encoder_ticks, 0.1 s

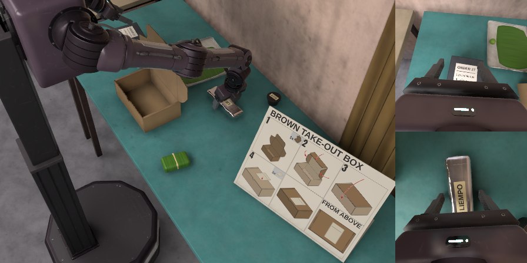R joints 64 9 -105 29 -51 20 -156, 580 -112 21, -2 31 -95, 100 4 0, 84. L joints -7 93 -53 111 19 -17 -95, 427 427 147, 74 -2 -68, -3 -100 0, 82. Torso joints 931. Base. Camera -133 -1066 1254, 34 55 -77, 85 -53 0
2775,2149,849,2377,1468,2273,271,84,1970,3103,1440,3309,2262,1855,963,82,931,0,0,2048

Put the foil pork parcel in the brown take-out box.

2776,2151,851,2382,1467,2270,271,81,1970,3104,1440,3309,2262,1855,963,82,931,0,0,2048
